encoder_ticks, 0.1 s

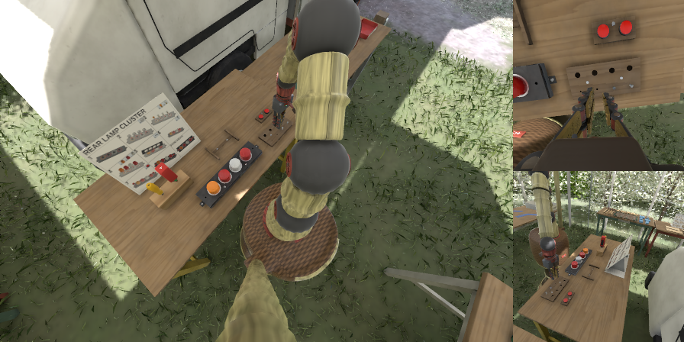R joints 38 11 36 97 1 36 -46, 437 -311 108, 0 1 -100, 14 -99 -1, 18. Torso joints 270. Base. Camera 23 152 897, 31 -24 -92, -60 -80 0
2477,2178,2457,3154,2055,2453,1523,18,270,0,0,2048

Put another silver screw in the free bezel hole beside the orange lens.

2496,2217,2453,3117,2047,2453,1584,18,270,0,0,2048
